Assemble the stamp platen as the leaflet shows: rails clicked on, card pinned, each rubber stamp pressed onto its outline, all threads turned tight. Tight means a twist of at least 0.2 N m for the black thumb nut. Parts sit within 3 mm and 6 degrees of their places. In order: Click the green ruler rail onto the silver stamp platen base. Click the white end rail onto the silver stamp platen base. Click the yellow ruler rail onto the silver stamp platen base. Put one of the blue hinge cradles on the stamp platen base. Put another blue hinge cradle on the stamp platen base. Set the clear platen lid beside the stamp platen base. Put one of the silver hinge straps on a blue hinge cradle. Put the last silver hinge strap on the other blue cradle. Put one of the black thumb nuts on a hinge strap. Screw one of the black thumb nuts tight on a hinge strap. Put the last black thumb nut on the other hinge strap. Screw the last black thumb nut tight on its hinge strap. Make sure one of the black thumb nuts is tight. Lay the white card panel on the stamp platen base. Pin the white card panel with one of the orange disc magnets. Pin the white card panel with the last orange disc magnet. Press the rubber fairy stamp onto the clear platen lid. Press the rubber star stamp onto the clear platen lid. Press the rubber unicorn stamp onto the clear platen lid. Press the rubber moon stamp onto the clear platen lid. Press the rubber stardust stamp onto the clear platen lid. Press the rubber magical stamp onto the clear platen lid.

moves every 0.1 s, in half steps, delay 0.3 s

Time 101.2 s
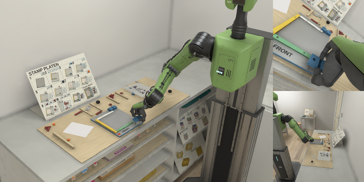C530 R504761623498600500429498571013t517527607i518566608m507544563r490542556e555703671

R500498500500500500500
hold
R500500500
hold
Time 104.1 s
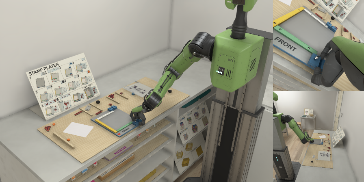C530 R504768623502600499428502569012t518528605i517566607m507544563r490543556e557706669

hold
hold
Rt500501500i501496499
Rt500501500i500499500
Rt500499500i500501500
Rt500497501i500502500
Rt500496500i500503500
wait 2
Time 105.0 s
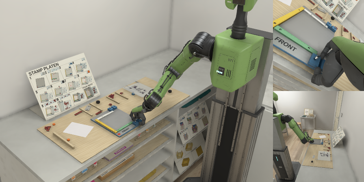C530 R505767622502600499428502569014t518527606i517568608m507544563r490543556e557706669

hold
hold
Ri499501500
R500498500
R502494499
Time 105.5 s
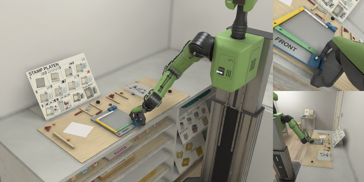C530 R504767622502600500428502569018t518524606i517570608m507544563r490543556e557706669

R502486499501498502500m500499503r500499503
R502478499501498504500i500499500m500500506r500499505
R502474499501500504500t499499501m500500506r500499505
R500472500501502504500m500500506r500499505
R500476500503500503500m500499505r500499504
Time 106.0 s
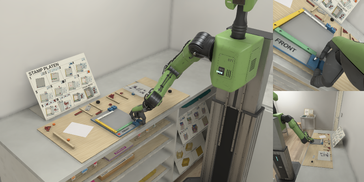C530 R505765622501600500427501568018t518524606i517571608m507544566r490542559e556704670

Rr500498504
R500498500500500500500m500500502
hold
hold
